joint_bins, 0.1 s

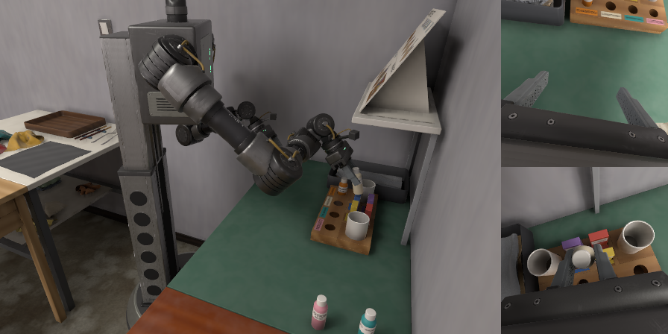R joints 48 17 -76 94 48 -101 45, 623 -157 161, 60 -30 -74, -45 -89 1, 30. L joints -13 2 -35 136 40 -81 -41, 374 87 123, 55 -35 -75, -53 -85 0, 110. Torso joints 798. Base. Camera 287 -1082 668, -1 89 -45, 100 1 1

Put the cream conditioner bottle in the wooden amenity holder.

125 125 132 131 127 123 124 59 128 128 128 128 128 128 128 255 128 128 128 128
